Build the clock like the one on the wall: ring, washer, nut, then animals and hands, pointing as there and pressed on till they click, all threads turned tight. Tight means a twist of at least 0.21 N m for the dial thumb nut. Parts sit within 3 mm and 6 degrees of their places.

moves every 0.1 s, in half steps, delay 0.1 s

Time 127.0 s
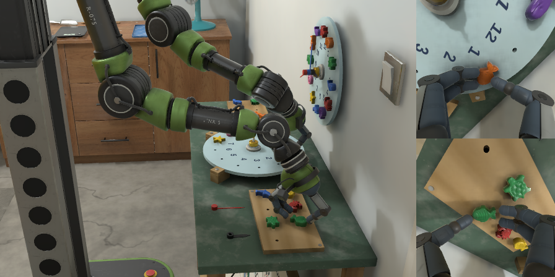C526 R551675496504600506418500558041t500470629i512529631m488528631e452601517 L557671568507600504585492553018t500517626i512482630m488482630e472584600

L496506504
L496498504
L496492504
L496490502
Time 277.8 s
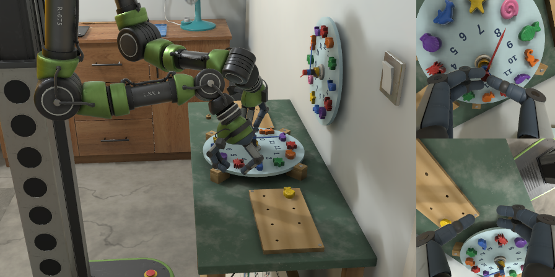C526 R514660526501600500409501542034t500474630i512525631m488525631e413602516 L532657581504600506563493578002t500510629i512491631m488491631e447599614

L498512502
L498512502
hold
hold
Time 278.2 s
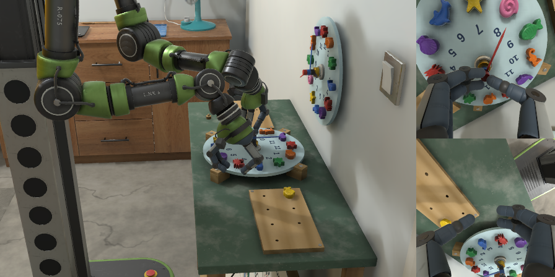C526 R514660526501600500409501542034t500474630i512525631m488525631e413602516 L532659582504600506564493577002t500510629i512491630m488491631e447599614

L500500500
hold
hold
L500500500500504500500t500493496i500506497m500506497
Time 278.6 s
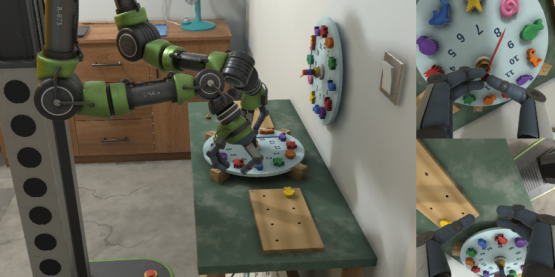C526 R514660526501600500409501542034t500474630i512525631m488525631e413602516 L532659582504600506563493577002t500510629i512491631m488491631e447599614

L500500500500508500500t500488492i500510494m500510494
Lt500484489i500513492m500513492
hold
hold
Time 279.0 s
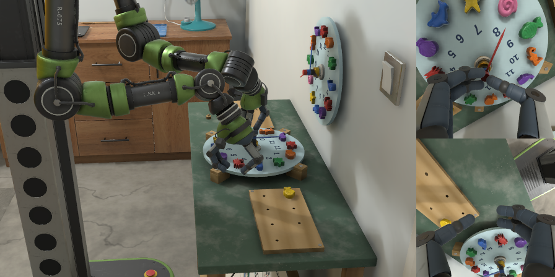C526 R514660526501600500409501542034t500474630i512525631m488525631e413602516 L532659582505600506566493575002t500510628i512491631m488491631e447599614

L500504500500502500500
L500508500
L500516500
L500524500
L498528500
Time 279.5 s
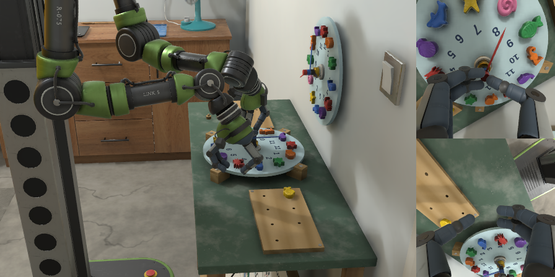C526 R514659526501600500409501542034t500474630i512525631m488525631e414602516 L532659582505600506567492574002t500510628i512490631m488491631e447599614

L498534500
hold
L500530500
L500520500
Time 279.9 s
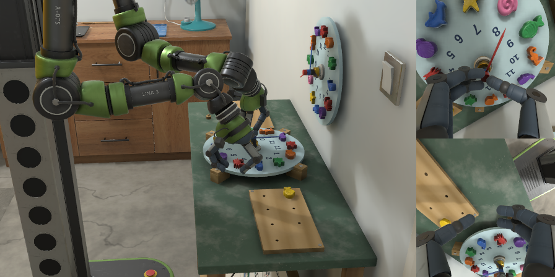C526 R514659526501600500409501542034t500474630i512525631m488525631e414601516 L532660582506600506567492574002t500510627i512491629m488491630e447599614

L500510500
L500502500
L500496500
L500492500
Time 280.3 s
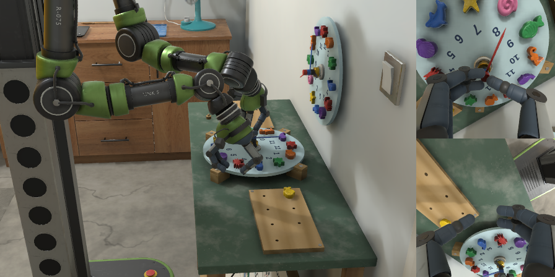C526 R514660526501600500409501542034t500474630i512525631m488525631e413602516 L532660582505600506567493574002t500510627i512491630m488491630e447599615

hold
L500492498
hold
hold
